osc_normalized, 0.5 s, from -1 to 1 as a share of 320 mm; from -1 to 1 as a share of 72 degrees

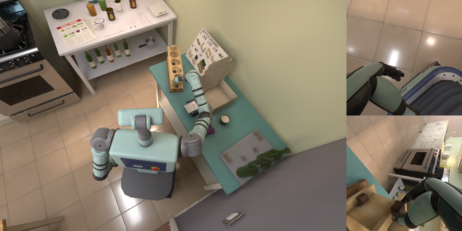R 619 -122 1002, 66 5 -75, -22 97 -13, 10, tips 12 24 104, 13 55 105, 5 38 53. L 33 268 468, 15 -77 -62, -1 -63 78, 81, tips 13 10 103, 18 -89 104, 3 -90 105. Base. Camera -192 -127 2036, 43 1 -90, 11 -99 4

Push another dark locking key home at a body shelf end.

[0.061, 0.011, -0.005, 0.010, -0.050, 0.001, 1.00, 0.000, 0.000, 0.000, 0.000, 0.000, 0.000, 0.000, 0.000, 0.000, 0.000, 0.000, 0.000, 0.000, 0.000, 0.000, -1.00, 0.000, 0.000, 0.000, 0.000, 0.000, 0.000, 0.000, 0.000, 0.000, 0.000, 0.000, 0.000]
